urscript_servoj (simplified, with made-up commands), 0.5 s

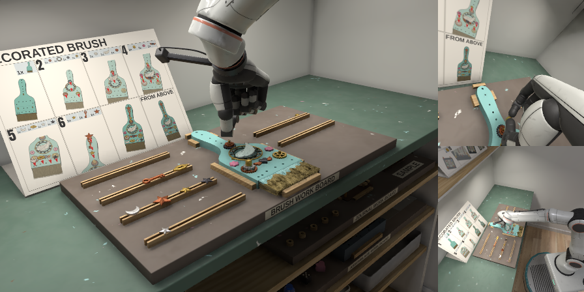R joints 32 17 103 -57 46 64, 552 -415 867, 2 -5 -100, 22 -97 5, 0, tips 24 53 155, 26 80 157, 9 64 89, -14 61 80, -31 59 72. Torso joints 369. Base. Camera 183 320 1205, 44 -80 -41, -89 -46 -4
servoj([0.5641, 0.2910, 1.7896, -1.0032, 0.7975, 1.1177])
rq_move(255)
set_thumb([0.024, 0.053, 0.155])
set_index([0.026, 0.080, 0.157])
set_middle([0.009, 0.064, 0.089])
set_ring([-0.014, 0.061, 0.080])
set_little([-0.031, 0.059, 0.072])
set_torso([0.369])
set_base([0.000, 0.000, 0.0000])

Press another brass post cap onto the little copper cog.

servoj([0.5446, 0.2632, 1.8334, -1.0073, 0.8065, 1.1344])
set_thumb([0.026, 0.059, 0.152])
set_index([0.027, 0.073, 0.154])
set_middle([0.009, 0.064, 0.088])
set_ring([-0.014, 0.062, 0.079])
set_base([0.000, 0.000, 0.0001])
